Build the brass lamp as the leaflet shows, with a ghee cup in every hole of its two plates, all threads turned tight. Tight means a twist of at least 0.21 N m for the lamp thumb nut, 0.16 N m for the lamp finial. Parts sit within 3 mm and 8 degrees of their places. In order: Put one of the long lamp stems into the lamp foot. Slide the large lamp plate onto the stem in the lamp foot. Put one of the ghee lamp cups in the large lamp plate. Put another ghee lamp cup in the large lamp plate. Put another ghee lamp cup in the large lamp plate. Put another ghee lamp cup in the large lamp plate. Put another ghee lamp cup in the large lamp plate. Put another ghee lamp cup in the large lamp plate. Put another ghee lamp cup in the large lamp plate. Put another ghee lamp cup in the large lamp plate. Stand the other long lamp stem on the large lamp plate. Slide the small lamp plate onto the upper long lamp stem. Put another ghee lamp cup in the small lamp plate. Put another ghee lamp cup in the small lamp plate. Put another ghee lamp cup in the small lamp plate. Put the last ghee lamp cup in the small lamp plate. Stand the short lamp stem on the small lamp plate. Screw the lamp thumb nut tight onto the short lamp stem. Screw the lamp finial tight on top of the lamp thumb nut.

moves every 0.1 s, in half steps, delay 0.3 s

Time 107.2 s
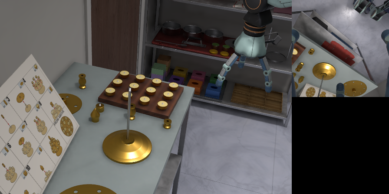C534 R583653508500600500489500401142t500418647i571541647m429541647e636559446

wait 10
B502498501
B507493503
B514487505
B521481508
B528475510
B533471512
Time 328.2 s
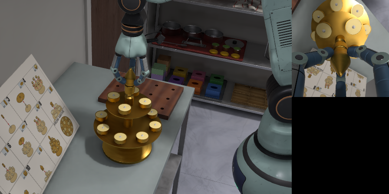C534 R499656502500600500502500400027t500478646i520511646m482511645e580563489

R500500500500392500500t500500499
R500500500500432500500
R500500500500476500500
Rm500501500
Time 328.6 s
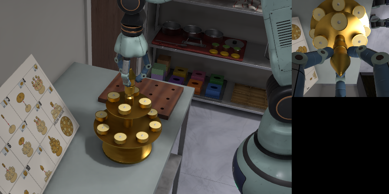C534 R499656502500600500578500437027t500478646i520511646m482511645e580564489

hold
Rt500502501i496498500m497502501
R500500500500508500500
R500500500500516500500t500503501i495498500m497501501
R500500500500518500500t500501499i497499498m501499500
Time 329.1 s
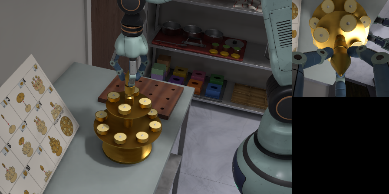C534 R499656502500600500593500463028t500478645i520511647m482511645e580564489

R500500500500520500500t500504498i493496496m506496498
R500500500500526500500
R500498500500538500500t500504498i492497497m506497498
R501498499500566500500t500505498i491497496m506496498
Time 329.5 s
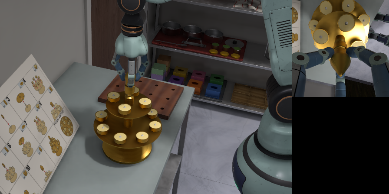C534 R499656502500600500589500453026t500479646i518510647m480512646e580564489

R499498499501592501500t500506497i489496495m507495497
R500498500501604501500t500507497i488495495m508495497
R500498500500604500500t500508497i486494494m509494496
R500498500500604500500t500509496i485494493m510493495
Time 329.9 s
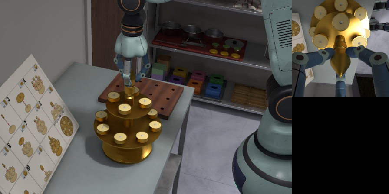C534 R499656502500600500570500429023t500480646i518508646m483510645e580564489

R500498500500606500500t500510496m511493494
R499498499501606501500
R499498499501606501500
R500498500500606500500
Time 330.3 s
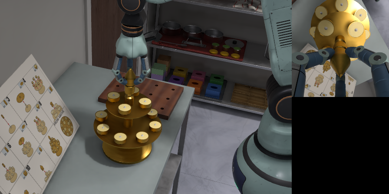C534 R499656502500600500500500400022t500481645i517508646m483510645e580563489

R500498500500606500500
R500498500500606500500
R500498500500608500500
R500498500500606500500
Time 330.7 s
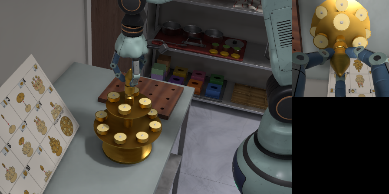C534 R499656502500600500428500430022t500481646i517508646m483510645e580563489

R500498500501606501500
R500498500501606501500
R500498500500606500500
R500498500500604500500
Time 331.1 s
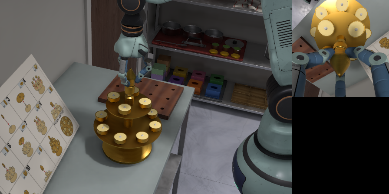C534 R499656502500600500400500503022t500481646i517508646m483510645e580564489

R500498500500606500500
R501498499501606501500
R500498500501606501500
R500496500500606500500
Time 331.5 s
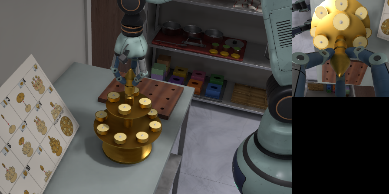C534 R499656502500600500432500573022t500481646i517509646m483510645e580564489

R500496500500606500500i486493493m511492494
R500498500500606500500
R501496499501606501500
R501496499501606501500
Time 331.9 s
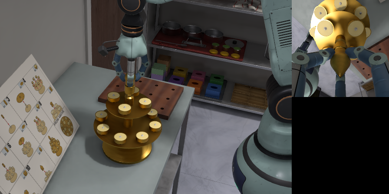C534 R499656502500600500515500599022t500481646i517509646m483510645e580564489

R501496499500604500500
R500496500500606500500
R500496500500600500500
R501496499500562500500
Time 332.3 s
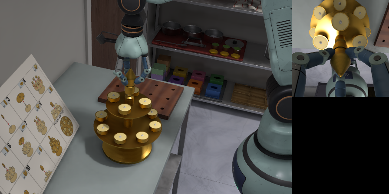C534 R499656502500600500575500566022t500481646i517509646m483510645e580563489

R501496499500522500500
Rt500508496i487495494m508493495
Rt500507497i489496495m507493496
R501496499500496500500t500505498i492497497m505495498
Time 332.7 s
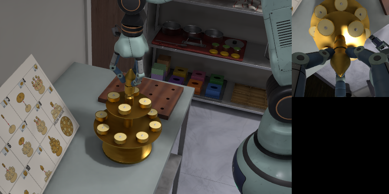C534 R499656502500600500600500506022t500481646i517509646m483510645e580563489

R499496499500480500500t500502499i497499499m502499499
R499498499500458500500t500499500i501500500m500501500
R501498499500426500500t500497500i503500500m498502500
R501498499500398500500
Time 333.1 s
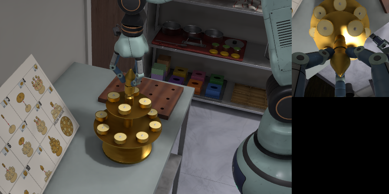C534 R499656502500600500600500506023t500480646i517509647m483510646e580563489

R500500500499386499500
R500502500499386499500i500500499m501500499
R500502500500384500500
R500500500500384500500i501501500m501500500
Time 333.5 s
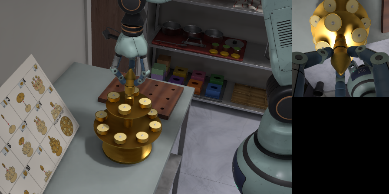C534 R499655502500600500584500555028t500478646i520510647m481511646e580563489

R500500500500384500500
R500500500499384499500i501501500
R500500500499382499500
R499500501499384499500
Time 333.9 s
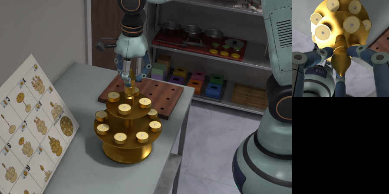C534 R499656502500600500502500600029t500477646i520511647m481511646e580563489

R500500500500384500500
R500500500500384500500
R500500500499384499500
R500500500499384499500
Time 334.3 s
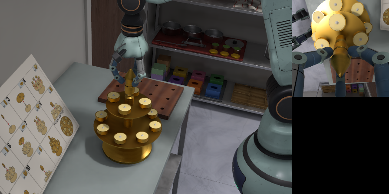C534 R499656502500600500431500573030t500477646i521511646m481512646e580564489

R500500500499384499500
R500500500500384500500
R500500500500384500500
R500498500499384499500m499500500
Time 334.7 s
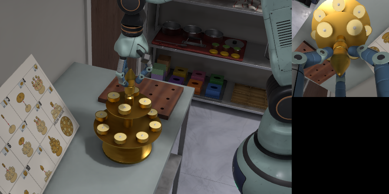C534 R499656502500600500400500494030t500477646i521511646m481512646e580564489

R500500500499382499500t500499500
R500500500500384500500
R500500500500384500500m499500500
R500500500499384499500i500501500
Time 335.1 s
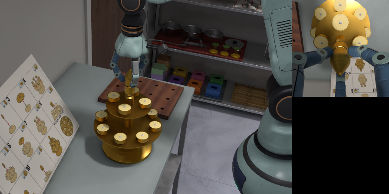C534 R499656502500600500441500420030t500477646i521511646m481511646e580564489

R500500500499382499500t500499501m499501501
R500500500500384500500
R500500500499384501500
R500500500499392501500
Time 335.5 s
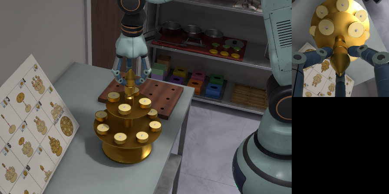C534 R499656502500600500524500403031t500476646i521512646m480511646e579564489

R500500500500432500500
R500500500500476500500
R500500500500496500500
hold
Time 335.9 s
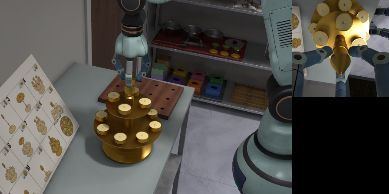C534 R499656502500600500589500454033t500475647i521512647m479513647e580563489

R500500500500502500500t500506500i496498500m505497500
R500500500500508500500
R500500500500516500500t500506500i496498500m505497500
R500500500500518500500t500501500i496497500m505497500
R500500500500520500500t500504498i496497498m504497498
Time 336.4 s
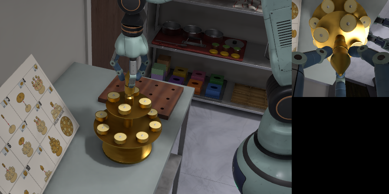C534 R499656502500600500593500464031t500477647i520512647m480512647e580563489

R500500500500526500500t500509496i490495495m509493495
R500500500500538500500t500514494i484493492m514490491
R500500500500566500500i484493492m514490491
R500498500500592500500t500513494i485493492
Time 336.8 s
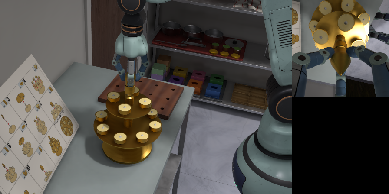C534 R499656502500600500588500452024t500480647i518510647m484510648e580563489

R500498500500604500500
R500498500501604499500
R501498499501606499500
R501498499501606501500
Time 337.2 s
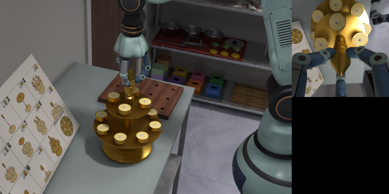C534 R499656502500600500556500417022t500481647i517509646m484510646e580564489

R501498499501606501500
R501498499500606500500
R500498500500606500500
R500498500500606500500
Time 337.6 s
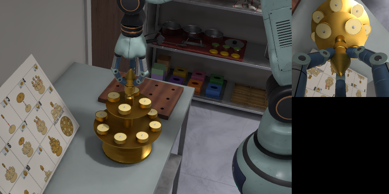C534 R499656502500600500480500402022t500481647i517509646m484510646e580564489

R501496499500606500500
R501496499501606501500
R500498497501606501500
R499496499500606500500
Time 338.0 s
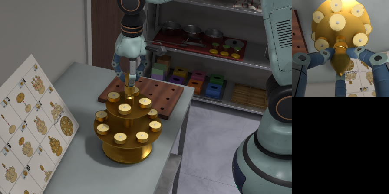C534 R499656502500600500416500446022t500481647i517510646m484509646e579564489

R500496500500606500500
R500496500501604501500
R499496499501606501500
R499496499500606500500
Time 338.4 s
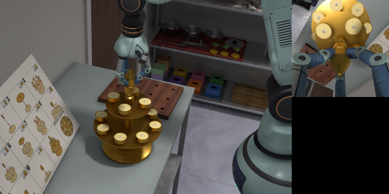C534 R499656502500600500403500523022t500481647i516510646m484510646e579564489

R500496500500606500500
R500496500501608501500
R500496500501606501500
R500496500501606501500
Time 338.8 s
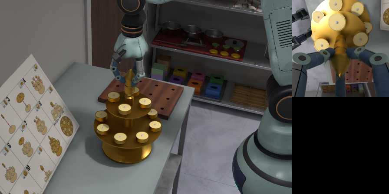C534 R499656502500600500448500585022t500481647i516510646m483510646e579564489

R500496500500606500500
R500496500500604500500
R500496500501606501500
R500496500503606500500
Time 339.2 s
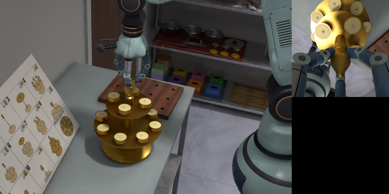C534 R499656502500600500525500597022t500481647i516510646m484510646e580564489

R500496500500608500500
R500496500500600500500
R500496500500560500500
R501496499500522500500
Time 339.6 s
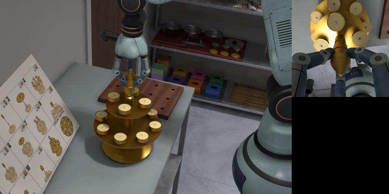C534 R499656502500600500587500550022t500481647i517510646m484510646e580564489

hold
hold
hold
hold
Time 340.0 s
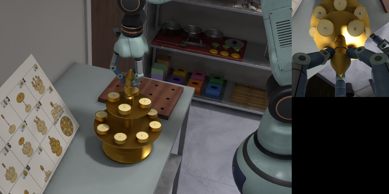C534 R499656502500600500600500504022t500481647i517510646m484510646e580564489

R500496500501480499500t500506497i493496497m508495496
R500496500501458499500t500500501i499500500m501500500
R500496500500430500500t500498500i502501500m499501500
R501498499500404500500t500496500i504501500m497502500
R500500500500392500500
R500500500499392499500
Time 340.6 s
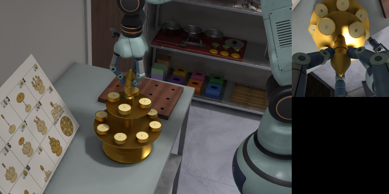C534 R499656502501600500598499520023t500481647i517511646m483510647e579564489

R500500500499392499500t500498500m499501500
R501502501499390499500m499501500
R501500501499392499500
R500500500499392499500
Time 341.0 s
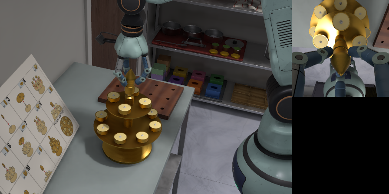C534 R499656502500600501558499582030t500477647i521512646m480511647e580564489

R500500500500392500500
R500500500500390500500
R500500500499392499500
R500500500499392499500
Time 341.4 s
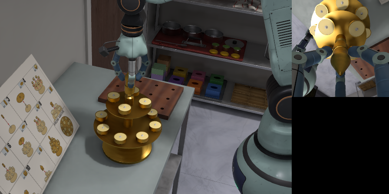C534 R499656502500600501480500598032t500475647i521512646m479512647e580564489

R500500500499392499500
R500500500499392499500
R500500500499392499500
R500500500500392500500
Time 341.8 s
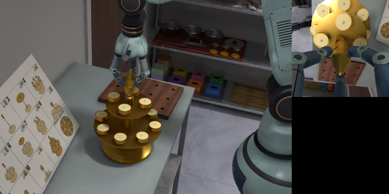C534 R499656502500600501415500552032t500475647i521512646m479512647e580563489

R500500500500392500500
R500500500499392499500
R500500500499392499500
R500500500500392500500
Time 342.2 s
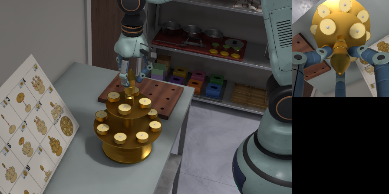C534 R499656502500600501404500474032t500475647i521512646m479512647e580563489

R500500500500392500500
R500500500500392500500
R500500500499392499500
R500500500499400499500
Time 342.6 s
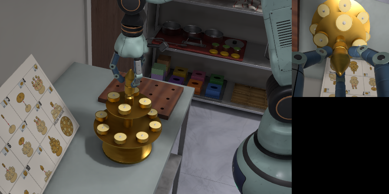C534 R499656502500600500453500412032t500475647i521512646m479512647e580563489

R500500500500436500500
hold
hold
hold
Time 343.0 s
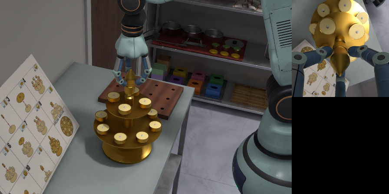C534 R499656502500600500530500405032t500475647i521512646m479512647e580564489

R500500500500508500500t500506500i496498500m505497500
R500500500500516500500
R500500500500518500500t500506500i496498500m505497500
R500500500500520500500t500501499i496497500m501499499
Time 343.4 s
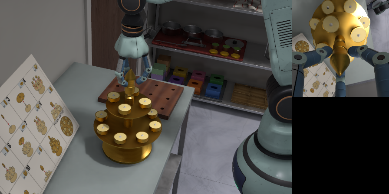C534 R499656502500600500540500408032t500475647i521512646m479512647e580563489

R500500500500526500500t500505498i496498499m505496498
R500500500500536500500t500512495i488493494m513491493
R500500500500560500500t500518492i481490489m520487489
R500500500501580501500m519488489
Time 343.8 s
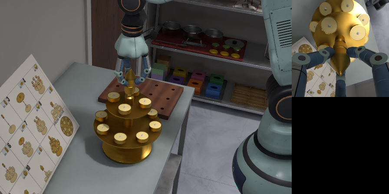C534 R499656502500600500527500404025t500479648i518510647m482511647e580563489

R500498500501590501500i481490489m519487488
R500498500500592500500t500518491i479489487m521486487
R500498500500592500500
R500498500500592500500
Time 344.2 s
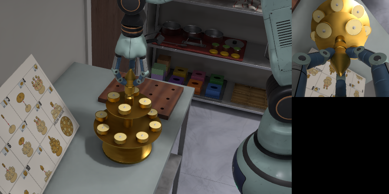C534 R499656502500600501485501401022t500481647i517509646m484510647e580563489

R500498500501592501500i479490487
R500498500501592501500
R500498500500590500500
R500498500500588500500
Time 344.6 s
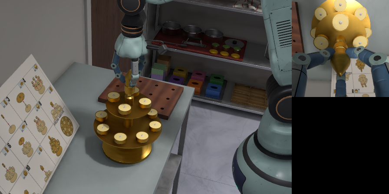C534 R499656502500600500425500433021t500481647i517509646m484510647e580564489

R500498500500576500500m520485487
R500498500500564500500
R500498500501554501500t500515493i482492490m517487489
R500498500501554501500t500513494i485494492m514489491
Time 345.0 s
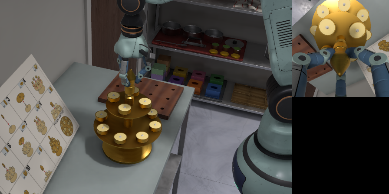C534 R499656502500600501400500495021t500481647i516509646m484510647e579564489

R500498500500554500500
R500498500500554500500
R500498500501554501500m515488491
R500498500501554501500
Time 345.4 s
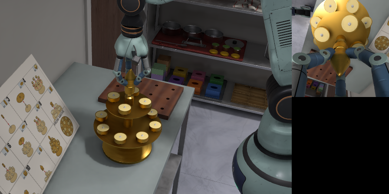C534 R499656502500600501408500539022t500481647i516509646m484510647e579564489

R500498500499554501500
R500498500499554501500
R500498500500554500500t500514493i482493491m516486490
R500498500500550500500t500516492i479492489m517484488
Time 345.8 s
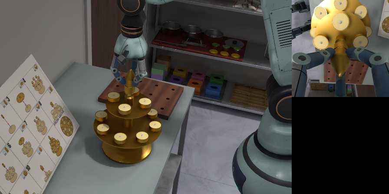C534 R499656502500600501431499572022t500481647i516509646m484510647e579564489

R500496500501538501500t500518491i477492487m518482487
R500500500500482500500i476493487
hold
hold
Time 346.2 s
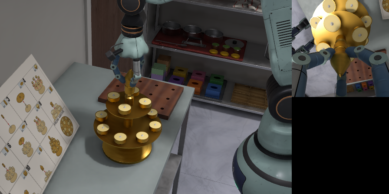C534 R499656502500600500464500593022t500481647i518508646m486512646e579564489

hold
hold
R500500500500514500500
R500500500500528500500
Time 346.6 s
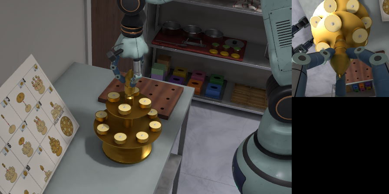C534 R499656502500600500456500590021t500482647i516510646m484510646e579564489

R500498500500532500500
R500500500500530500500
R500500500500520500500i476494487m517481487
hold
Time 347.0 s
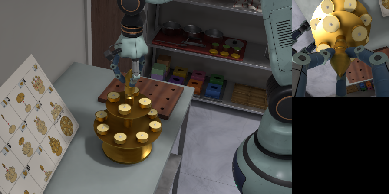C534 R499656502500600500468500595021t500482647i517508646m485511646e579564489

hold
R500496500t500513494i481496491m514488491
R500494500t500505499i493499498m504494498
R499494499t500499500i501500500m499500500
R499488499t500497500i502501500m497501500
R500472500t500495499i504502499m496502499
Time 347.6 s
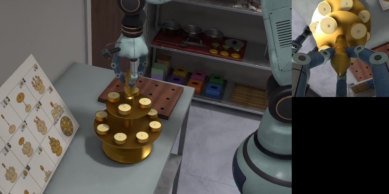C534 R499656502501600500479500598022t500481647i518508646m486512646e579564489

R503456500t500483499i514510500m485506499
R513444498t500469498i526518499m472512498
R528438495t500472499i523516500m473512499
R555440490t500484500i514509500m484508500
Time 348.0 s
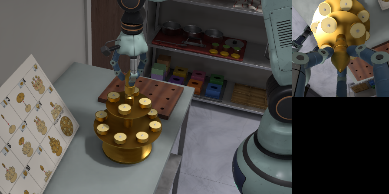C534 R499653502500600500479500598030t500477647i521510646m482514647e580563489

R577446485t500496500
R581454487
R574464488t500501500
R555476490
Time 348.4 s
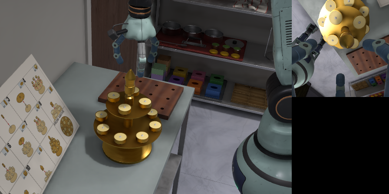C534 R506641501500600500479500598088t500447646i545526646m455526646e590560487

R539484492
R520492496
hold
R500500500
